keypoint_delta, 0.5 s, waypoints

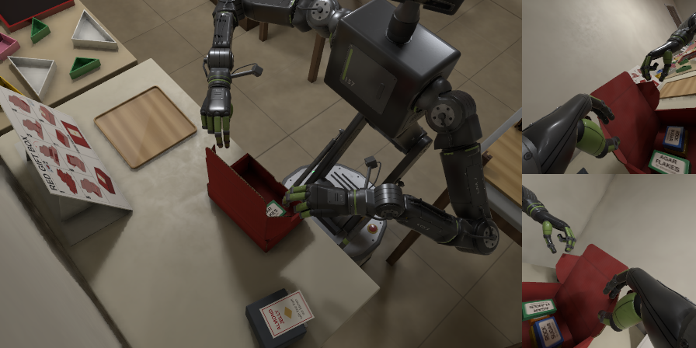R -48 955 684, 7 79 -61, -9 -61 -79, 29, tips 15 25 125, 24 69 126, 6 69 125, -10 40 66, -22 39 60. L 132 953 498, -61 78 12, 79 61 3, 30, tips 15 -24 125, 23 -70 125, 6 -69 125, -10 -40 66, -21 -39 60. Base. Camera 1171, 4 85 52, 100 -5 0

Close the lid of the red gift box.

R412482461590505602583519538t499487500i500513500m500513500r500500500l501500499 L459481419604506584540521576t500513500i500488500m500487500r500500500l500500499 B500500500
